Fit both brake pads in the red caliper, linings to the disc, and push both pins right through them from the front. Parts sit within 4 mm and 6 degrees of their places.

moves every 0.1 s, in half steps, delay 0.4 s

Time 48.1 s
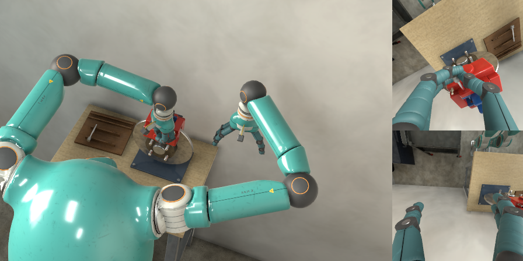C549 R568816503500600500402500522126t500425646i512574647m488574647e596774435 L509837522502599517436488576000t500507645i512502642m488487647e435775529

L502500517
L502500517
L502500517
L502500517
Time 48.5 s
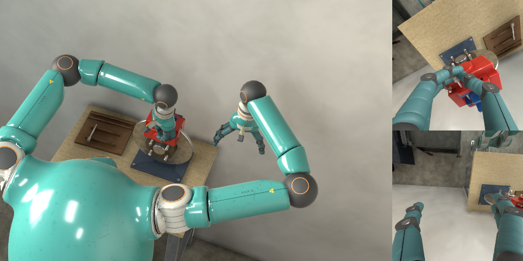C549 R568816503500600500402500522126t500425646i512574647m488574647e596774435 L510837524502599516436489576000t500507645i512502642m488487647e435775529

L502500517502494499500
L502500517502492499500
L502500517503492501500
L502502520501492502500
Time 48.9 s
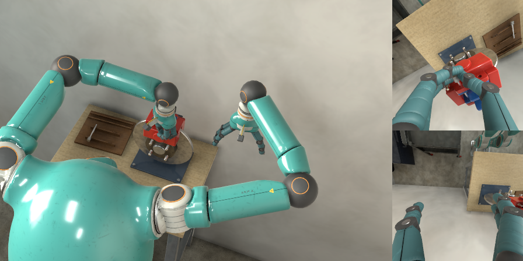C549 R568816503500600500402500522126t500425646i512574647m488574647e596774435 L510837526502599516436489576000t500507645i512502642m488487647e435775529

L502502520500492500500
L500502516
hold
hold
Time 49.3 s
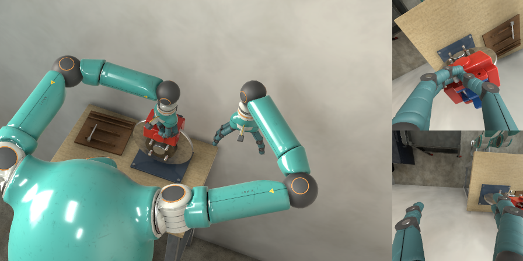C549 R568816503500600500402500522126t500425646i512574647m488574647e596774435 L511837528501599517433488573000t500507645i512502642m488487647e436776529

hold
L496502505t500490495i500505497m500516493
L496502500t500499500i500501500m500501500
L495502498t500502500i500498500m500499500
L494502497501498502500t500503500i500497500m500498500
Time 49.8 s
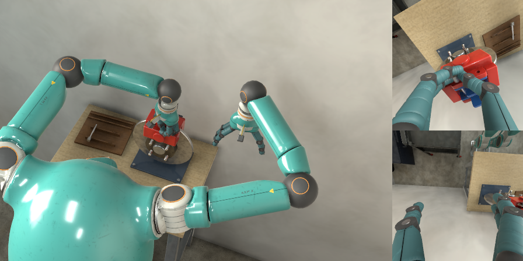C549 R568816503500600500402500522126t500425646i512574647m488574647e596774435 L512837529501599516431489572000t500507645i512502642m488487647e437776529

L493504492t500503500i500496500m500497500
L492504486t500508500i500489502m500493500
L491504480t500508500i500487503m500493500
L489502481i500488503m500493500
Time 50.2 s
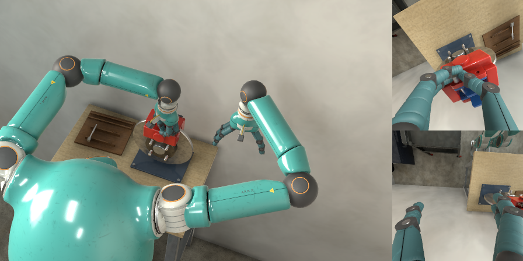C549 R568816503500600500402500522126t500425646i512574647m488574647e596774435 L512837529501599517431489571000t500509646i512500643m488484647e436776529

L485502490i500492502m500497500
L478500501i500495501m500503500
L461502508500498500500m500506500
L441502512
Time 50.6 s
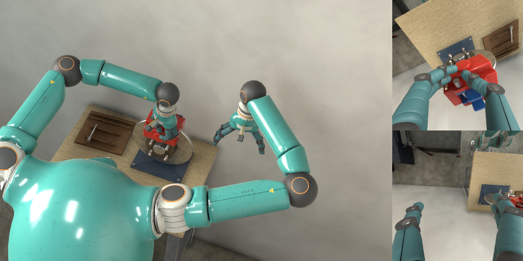C549 R568816503500600500402500522126t500425646i512574647m488574647e596774435 L510837526500599517430488571015t500516646i512490645m488479647e436775529

L420502517498498501500i500499500
L409504521498496501500
L404510525498496501500
L405516530498496501500
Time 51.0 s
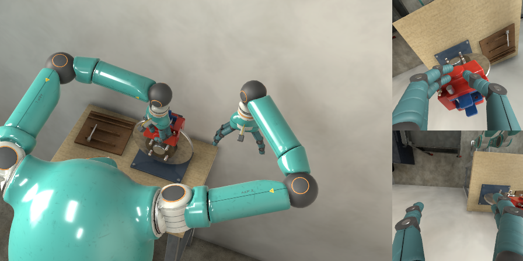C549 R568816503500600500402500522126t500425646i512574647m488574647e596774435 L503838526500598517430488570019t500518646i512484646m488481647e431775531

L410526536
L418538543498496501500
L428550551
L435558556498498501500
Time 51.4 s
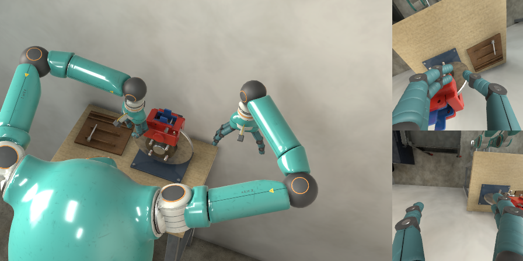C549 R568816503500600500402500522126t500425646i512574647m488574647e596774435 L483839531500599517428488569018t500518646i512483646m488483647e412775535

L440564561499496503500
L443566561
L444568560500498500500
L445570558500496500500
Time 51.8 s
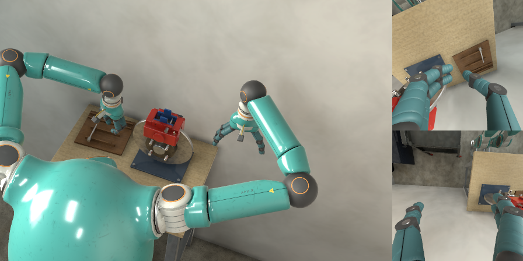C549 R568816503500600500402500522126t500425646i512574647m488574647e596774435 L468847540500599516427489567018t500518646i512483646m488483647e393780536

L449572553e475532496
L457572547e483530498
L469564535
L480554525500498500500
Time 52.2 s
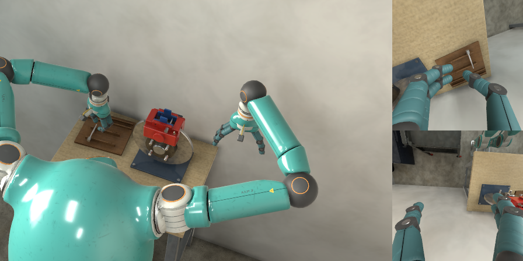C549 R568816503500600500402500522126t500425646i512574647m488574647e596774435 L453863555499599515425489565018t500518646i512483646m488483647e383788535

L488538516
L495528507
L499514503
hold
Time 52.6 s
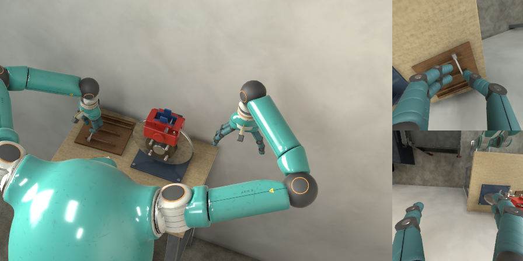C549 R568816503500600500402500522126t500425646i512574647m488574647e596774435 L445878565498599515424489564018t500518646i512483646m488483647e378795535

hold
hold
L499504494
L498510485
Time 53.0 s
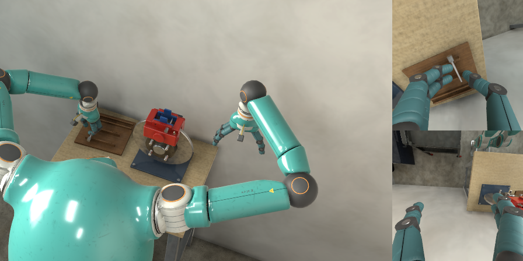C549 R568816503500600500402500522126t500425646i512574647m488574647e596774435 L444883566498599515424489564018t500518646i512483646m488483647e379799535

L495520475500502500500
L494526469
L495528471
L497530479
L499526489
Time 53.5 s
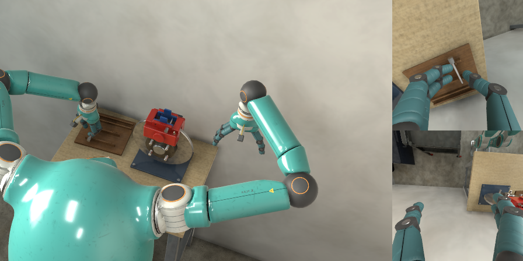C549 R568816503500600500402500522126t500425646i512574647m488574647e596774435 L444884565498599515424489563018t500518646i512483646m488483647e378800535

L500520500
L501512506
L501506506
hold
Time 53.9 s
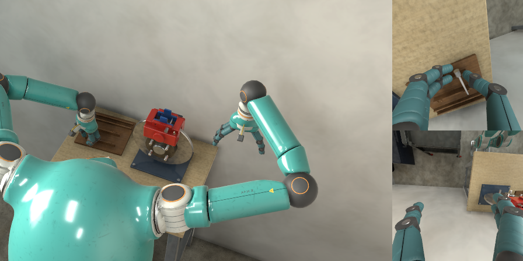C549 R568816503500600500402500522126t500425646i512574647m488574647e596774435 L443890559498599515424489564018t500518646i512483646m488483647e377803534

hold
L500500500
hold
Lt500496500i500504500m500505500
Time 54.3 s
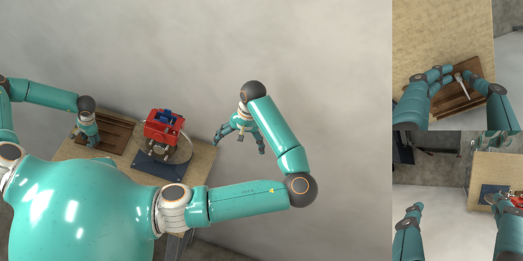C549 R568816503500600500402500522126t500425646i512574647m488574647e596774435 L443893560498599515424489564018t500518646i512483646m488483647e378805534

Lt500495500
L498502501499498498500t500495500i500504500m500505500
Lt500495500i500505500m500506500
L498500501t500495500m500506500
Lt500500499i500505500m500501499
Lt500501499i500505500m500500499
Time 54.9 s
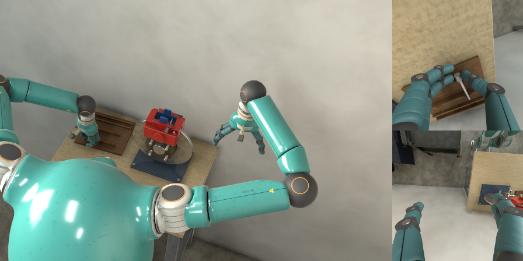C549 R568816503500600500402500522126t500425646i512574647m488574647e596774435 L443893560498599515424489564013t500515646i512485646m488486647e378805534

Li500505500
Li500502500m500502499
Lt500490496i500505497m500509497
Lt500481491i500512493m500516493
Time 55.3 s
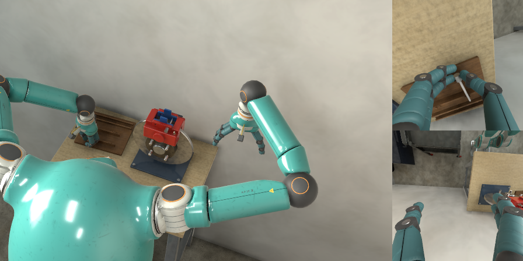C549 R568816503500600500402500522126t500425646i512574647m488574647e596774435 L443893560499599515423490563007t500512646i512490646m488488648e377805534

Lt500475486i500517490m500521490
Lt500478488i500513493m500522489
L500496500t500480489i500509495m500523489
L500490500t500481490
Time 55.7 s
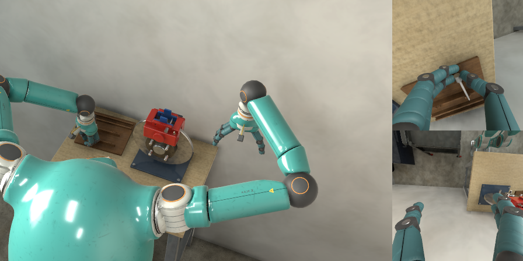C549 R568816503500600500402500522126t500425646i512574647m488574647e596774435 L443893560499599515423490563002t500511644i512496645m488488647e377805534

L499482494m500524488
L497478486i500508496
L495476478e491478496
L493478472
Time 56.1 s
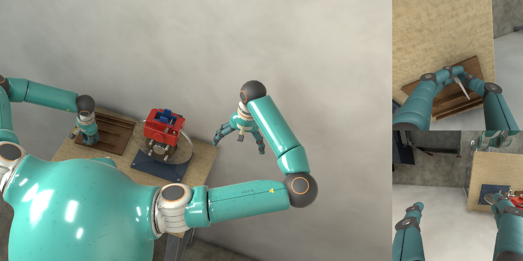C549 R568816503500600500402500522126t500425646i512574647m488574647e596774435 L443893560499599515423490564000t500508643i512503641m488488647e377805534

L494484473
L494494481498500501500
L498496492
L501498497
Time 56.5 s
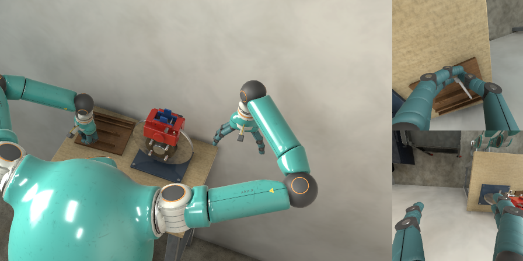C549 R568816503500600500402500522126t500425646i512574647m488574647e596774435 L442888556499599515423490563000t500508643i512502642m488488647e375802533

hold
hold
L504494495
L509486488500502500500
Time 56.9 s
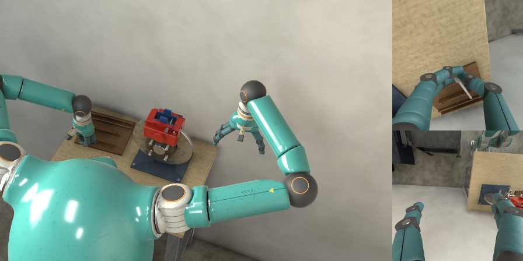C549 R568816503500600500402500522126t500425646i512574647m488574647e596774435 L441886553499599515423490563000t500508643i512502642m488488647e373800533

L520474478m500525487
L526464468500502500500
L536450457500504500500
L544440451502506499500
L549434443502506499500e536464512
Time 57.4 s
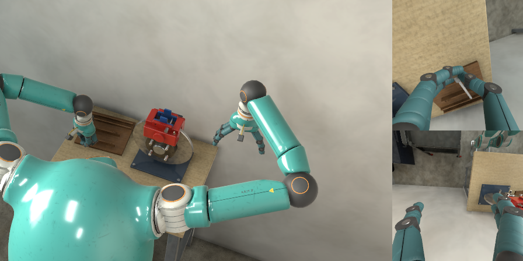C549 R568816503500600500402500522126t500425646i512574647m488574647e596774435 L442885551499599515424490564000t500508643i512502642m488488647e374799533

L550432441500506500500e545460512
L550432441500506500500
L551430440500506500500
L552432441500506500500
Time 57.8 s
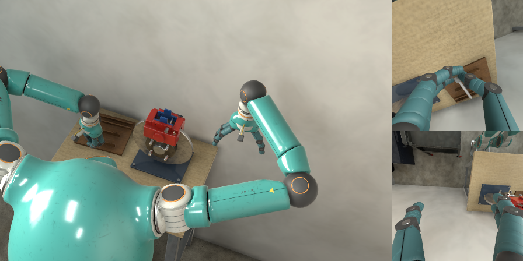C549 R568816503500600500402500522126t500425646i512574647m488574647e596774435 L451873541500599516426489567000t500508643i512502642m488488647e378795534

L557434446500506500500
L564438451500506500500t500482491m500526487
L569442455500506500500
L575448461500504500500e582462491
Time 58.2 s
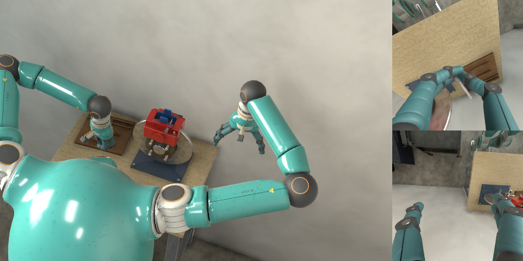C549 R568816503500600500402500522126t500425646i512574647m488574647e596774435 L461858527500599516430489570000t500508643i512502642m488488647e388787536

L577454469502504499500
L573464478502506499500
L564472488
L548482496
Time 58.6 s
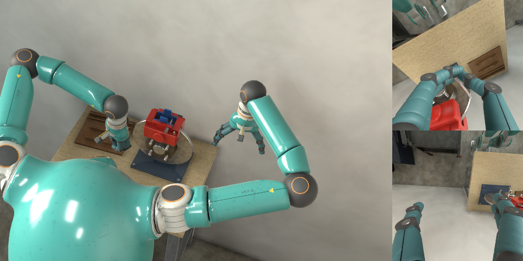C549 R568816503500600500402500522126t500425646i512574647m488574647e596774435 L475844516501599516433488573000t500508644i512503642m488488647e404779537

L533488502500502500500
L519494505
L510498506
L505500504501500497500
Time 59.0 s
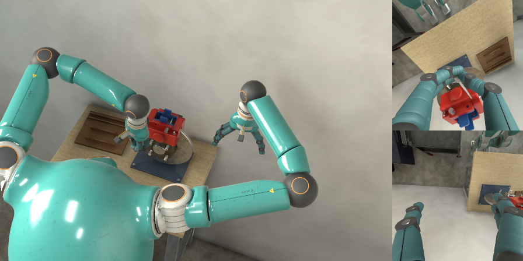C549 R568816503500600500402500522126t500425646i512574647m488574647e596774435 L489837512501599517435488575000t500508644i512503642m488488647e420773534

L501502502
Lm500526486
hold
hold
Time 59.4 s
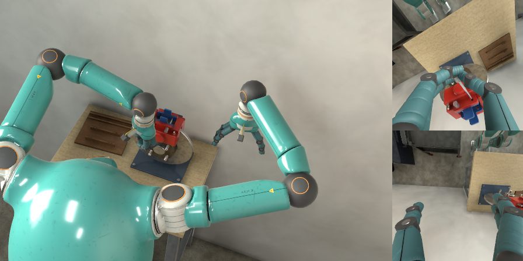C549 R568816503500600500402500522126t500425646i512574647m488574647e596774435 L494836513501599517436488576000t500508644i512503642m488488647e425773532

L502500504501500502500
L504502507
L505504509
L505504509
L504504507
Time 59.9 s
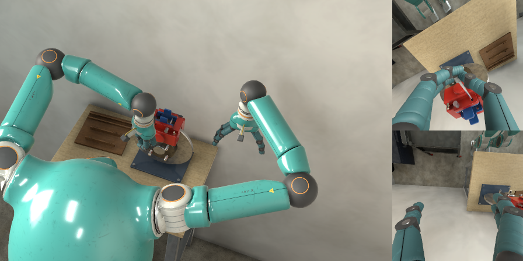C549 R568816503500600500402500522126t500425646i512574647m488574647e596774435 L494836513502599517436488576000t500508644i512503642m488488647e424773533

L503504505
L503502505
L501500506
L502500508
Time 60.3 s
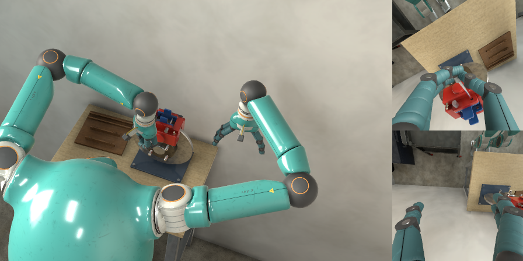C549 R568816503500600500402500522126t500425646i512574647m488574647e596774435 L495837515501598517436488576000t500508644i512503642m488488647e425774533

L502498508t500482491m500527485
L501498511
L503498514
L503500514
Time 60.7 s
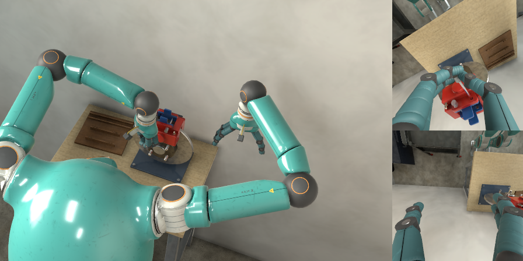C549 R568816503500600500402500522126t500425646i512574647m488574647e596774435 L496837516501598517436488576000t500508644i512503642m488488647e425774533

L504500516
L504500516
L504500516
L504500516
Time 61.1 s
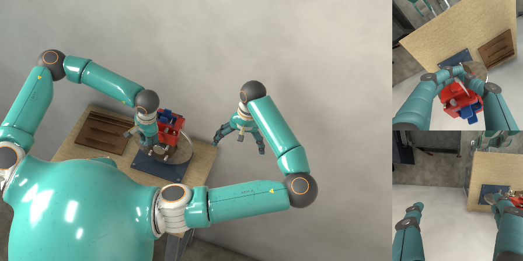C549 R568816503500600500402500522126t500425646i512574647m488574647e596774435 L496837517501599517436488576000t500508644i512503642m488488647e425774533

L505500518
L505500518
L504500516
L504500516
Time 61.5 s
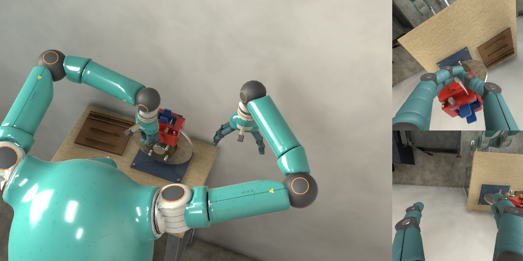C549 R568816503500600500402500522126t500425646i512574647m488574647e596774435 L497837519501599517436488576000t500508644i512503642m488488647e425775533

L504500516503498501500
L504498516t500483492i500509495m500528484
L504498516
L504500516
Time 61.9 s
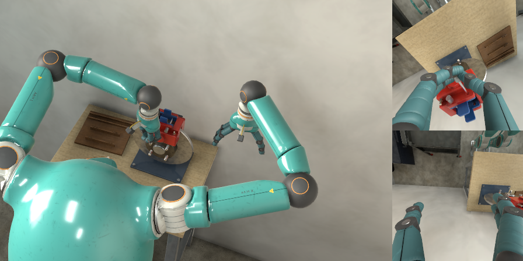C549 R568816503500600500402500522126t500425646i512574647m488574647e596774435 L498837522501599517436488576000t500508644i512503642m488488647e425775533

L503500519
L503500519
L504500516
L504500516
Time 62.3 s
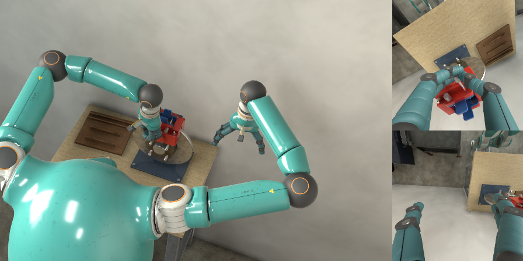C549 R568816503500600500402500522126t500425646i512574647m488574647e596774435 L498837524501598518436487576000t500508644i512503642m488488647e425775533

L504500516
L504500516
L502500517
L503498519
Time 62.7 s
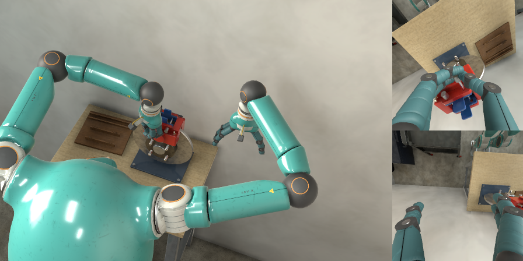C549 R568816503500600500402500522126t500425646i512574647m488574647e596774435 L499837526501598518436487576000t500508644i512503642m488488647e426775533

L503498519
L504500516
L504500516502496499500
L503500519502492499500
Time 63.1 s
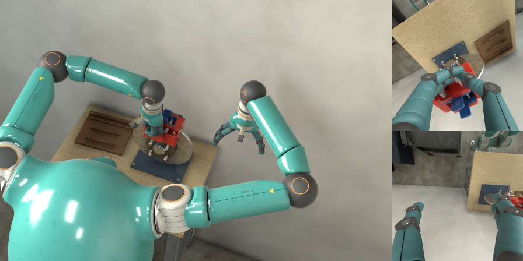C549 R568816503500600500402500522126t500425646i512574647m488574647e596774435 L500837528501598518436487576000t500508644i512503642m488488647e426776533

L503498519502490499500
L502498517500492500500
L502500517500494500500m500529483
L502500515
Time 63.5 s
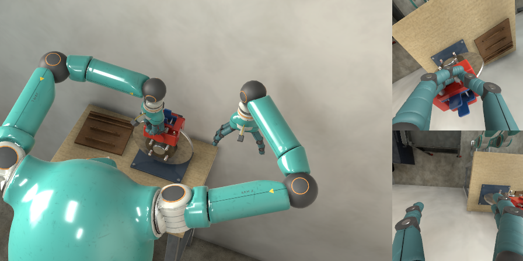C549 R568816503500600500402500522126t500425646i512574647m488574647e596774435 L501837530501598518435487575000t500508644i512503642m488488647e426776533

hold
hold
Lt500484492m500528485
L497500504t500492497i500504498m500514494
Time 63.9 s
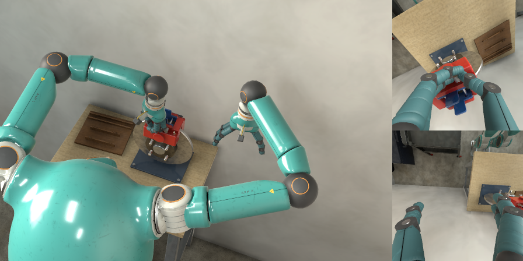C549 R568816503500600500402500522126t500425646i512574647m488574647e596774435 L501837532500599517432488572000t500508644i512503642m488487647e427776533

L496500500t500501500i500499500m500500501
L495500498t500502500i500498500m500499500
L495500496500498500500t500503500i500497500m500498500
L495502491t500504500i500497500m500497499
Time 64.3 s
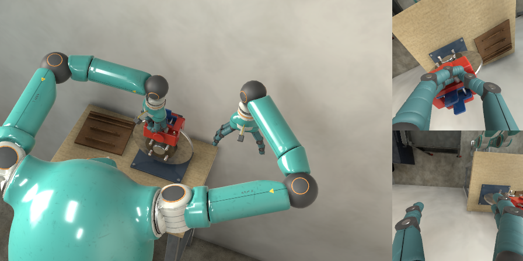C549 R568816503500600500402500522126t500425646i512574647m488574647e596774435 L502837533500599517431488572000t500508644i512503642m488487647e427776533

L495500487t500509500i500486502m500492499
L492500482t500517501i500476504m500482499
L493500479t500516501i500476504m500484500
L495498482i500482502m500492500
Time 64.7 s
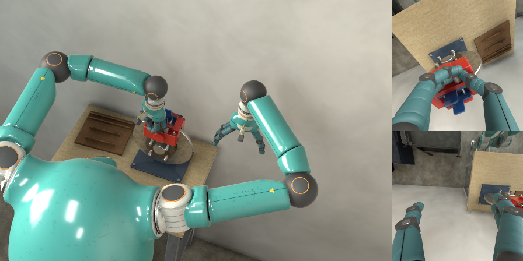C549 R568816503500600500402500522126t500425646i512574647m488574647e596774435 L501837532500598518431488571002t500511645i512500642m488484647e427776533

L497496486m500499500
L495488482496496500500t500502500i500495500m500502500
L492480477491494500500
L489468472488494500500
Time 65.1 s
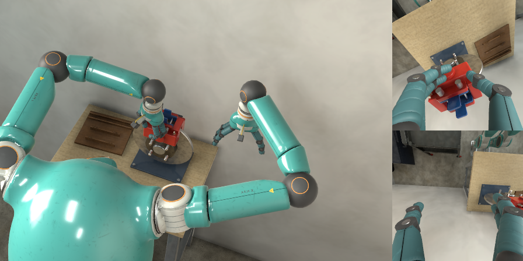C549 R568816503500600500402500522126t500425646i512574647m488574647e596774435 L500837528500598518431487571036t500527646i512478646m488469647e426776533

L487460468486492499500
L489462472484490500500
L492466477486492499500
L493474483488494500500
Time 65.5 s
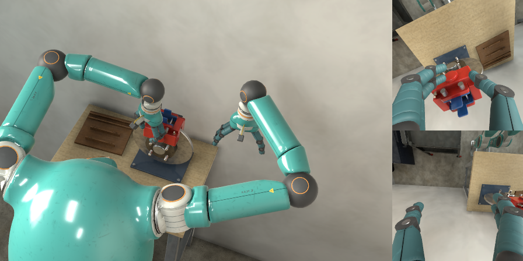C549 R568816503500600500402500522126t500425646i512574647m488574647e596774435 L498834524500599515429489570042t500530646i512472646m488470647e425774533

L496482489493496499500
hold
hold
hold
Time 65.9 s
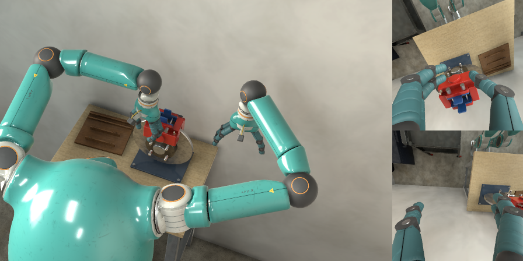C549 R568816503500600500402500522126t500425646i512574647m488574647e596774435 L496825518500600503425498566042t500530646i512471646m488470647e423772533

hold
hold
hold
hold
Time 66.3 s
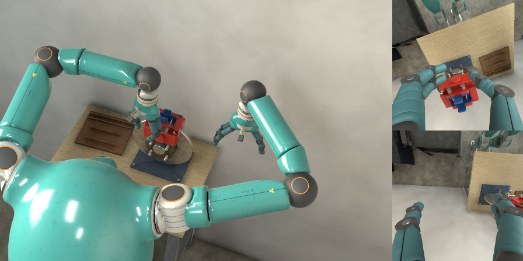C549 R568816503500600500402500522126t500425646i512574647m488574647e596774435 L495824517500600501424500565042t500530646i512471646m488470647e422771533

hold
hold
hold
hold
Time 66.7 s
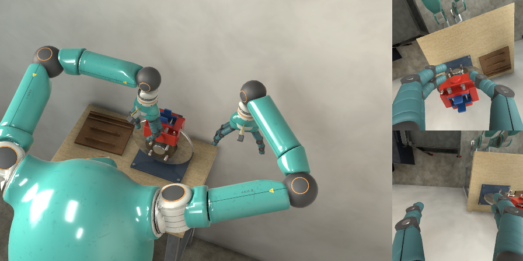C549 R568816503500600500402500522126t500425646i512574647m488574647e596774435 L495824517500600501424500565042t500530646i512471646m488470647e422771533

hold
hold
hold
hold
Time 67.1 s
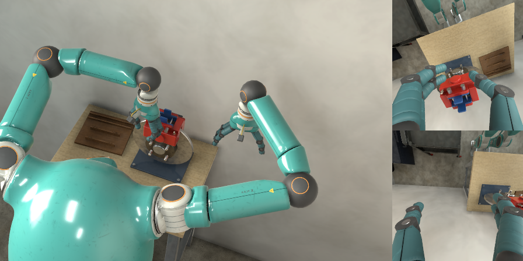C549 R568816503500600500402500522126t500425646i512574647m488574647e596774435 L495824517500600501424500565042t500530646i512471646m488470647e422771533

done
